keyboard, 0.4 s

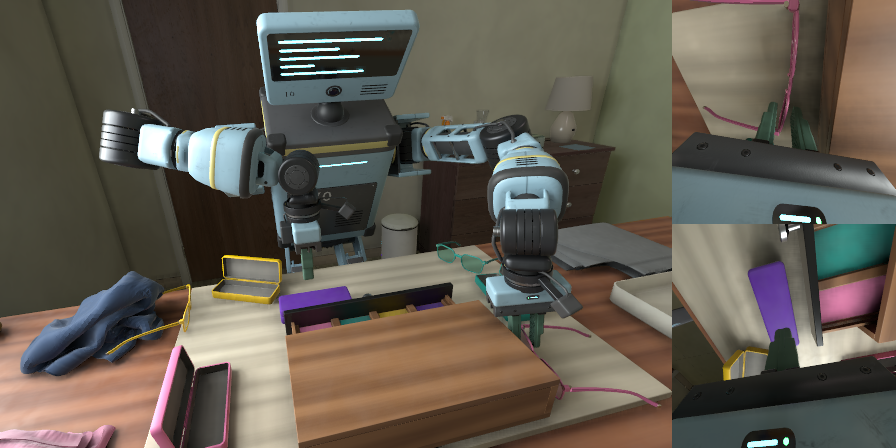R -73 357 593, -1 100 0, 21 0 -98, 0. L 308 428 461, 15 99 0, -98 15 9, 20. Base. Camera 1277, -2 39 92, 100 5 0

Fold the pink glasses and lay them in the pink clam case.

L> x11
